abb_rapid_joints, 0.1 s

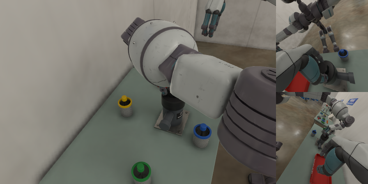R joints 121 76 -60 130 115 -74 -13, 517 -228 1044, 0 1 -100, 34 94 1, 40, tips 22 28 153, 30 88 155, 6 88 154. L joints 147 36 -111 95 142 -92 -105, 644 106 957, 0 2 -100, 93 37 1, 45, tips 23 -24 153, 31 -90 154, 5 -87 154. Torso joints 290. Camera 593 670 1448, 25 -71 -66, -96 -25 -9
T_ROB_R: MoveAbsJ [121.2,76.4,-59.9,130.2,114.9,-73.6,-13.1], vmax, fine, tool0;
T_ROB_R: g_MoveTo 39.9;
T_ROB_R: Set_thumb [21.5,27.7,153.3];
T_ROB_R: Set_index [29.7,88.0,154.5];
T_ROB_R: Set_middle [5.9,88.0,154.5];
T_ROB_L: MoveAbsJ [147.4,35.8,-110.6,95.2,142.2,-91.6,-105.5], vmax, fine, tool0;
T_ROB_L: g_MoveTo 44.6;
T_ROB_L: Set_thumb [22.6,-23.8,153.3];
T_ROB_L: Set_index [30.7,-90.2,154.5];
T_ROB_L: Set_middle [4.8,-87.3,154.1];
Set_torso [290.3];

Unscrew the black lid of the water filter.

T_ROB_R: MoveAbsJ [121.3,76.4,-59.9,130.2,114.9,-73.7,-13.1], vmax, fine, tool0;
T_ROB_R: Set_thumb [21.4,28.0,153.3];
T_ROB_R: Set_index [29.7,87.9,155.0];
T_ROB_R: Set_middle [5.9,87.9,154.5];
T_ROB_L: MoveAbsJ [146.6,43.4,-108.5,100.8,140.8,-76.6,-81.9], vmax, fine, tool0;
T_ROB_L: g_MoveTo 30.0;
T_ROB_L: Set_thumb [26.0,-52.0,146.6];
T_ROB_L: Set_index [29.7,-72.4,150.5];
T_ROB_L: Set_middle [5.8,-81.6,152.1];
